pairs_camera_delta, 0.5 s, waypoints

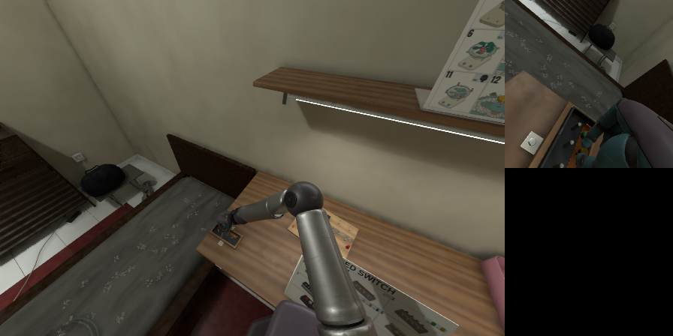R -147 323 900, 0 73 69, -86 -35 37, 1, tips 15 34 124, 16 57 126, 6 44 68, -10 41 61, -22 40 55. Base. Camera 896, 0 -73 -69

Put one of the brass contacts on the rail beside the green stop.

position x=-1 y=+8 z=+7 grip=-1 thumb thumb_x=+1 thumb_y=+6 thumb_z=-2 index index_x=+1 index_y=-6 index_z=-2 middle middle_x=+0 middle_y=+0 middle_z=+0 ring ring_x=+0 ring_y=-1 ring_z=+0 little little_x=+0 little_y=+0 little_z=+0 | base forward=+0 left=+1 turn_left=+0.0
